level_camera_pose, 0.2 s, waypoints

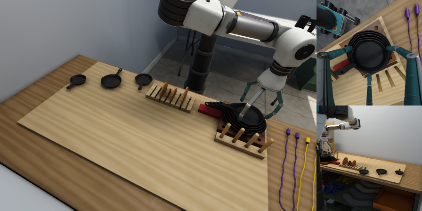R 416 494 445, 0 100 0, 11 0 -99, 123, tips 0 -67 199, 59 34 200, -59 35 200. Base. Camera 596, 4 73 68, 100 -6 0
R604624361500600500511500401123t500500500i500500500m500500500 B500500500

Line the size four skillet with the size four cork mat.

R604618361500600500511500401138t500492500i507504500m493503500
